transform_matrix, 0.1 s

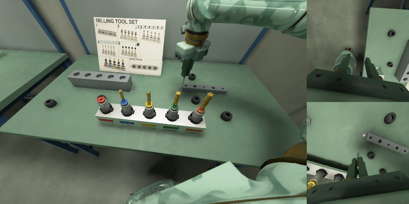R 497 -270 160, 0 -1 -100, 13 -99 1, 7. L 431 394 248, 1 0 -100, 81 -59 0, 43. Base. Camera 195 -25 419, 59 -20 -78, -32 -95 0
right matrix: 0.992 0.129 0.000 0.497 0.129 -0.992 -0.007 -0.270 -0.001 0.007 -1.000 0.160; gripper: 0.007
left matrix: 0.587 0.810 0.005 0.431 0.810 -0.587 0.000 0.394 0.003 0.004 -1.000 0.248; gripper: 0.043
base: 0.000 0.000 0.000

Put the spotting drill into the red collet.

right matrix: 0.992 0.129 0.001 0.495 0.129 -0.992 0.000 -0.214 0.001 0.000 -1.000 0.173; gripper: 0.000
left matrix: 0.587 0.810 0.005 0.431 0.810 -0.587 -0.001 0.394 0.002 0.005 -1.000 0.248
